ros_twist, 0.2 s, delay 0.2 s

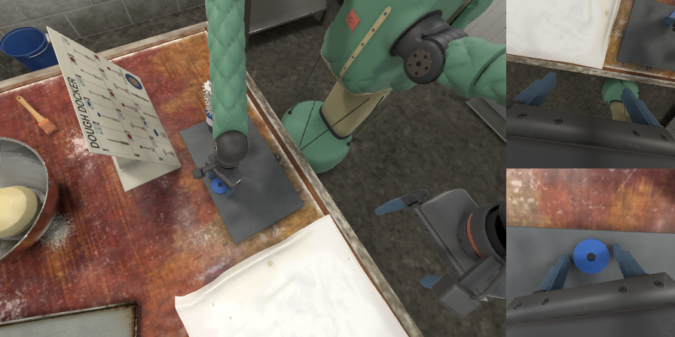R 814 286 29, 24 8 -97, 32 -95 0, 73. L 604 605 379, 0 0 -100, 0 -100 0, 110. Camera 858 502 737, -22 -29 -93, -90 43 8

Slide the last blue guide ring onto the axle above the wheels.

right_twist: {linear: {x: -0.001, y: 0.001, z: -0.002}, angular: {x: 0.00, y: 0.00, z: 0.00}}
right_gripper: {position: 0.049}
left_twist: {linear: {x: 0.001, y: 0.001, z: -0.001}, angular: {x: 0.00, y: 0.00, z: 0.00}}
left_gripper: {position: 0.110}
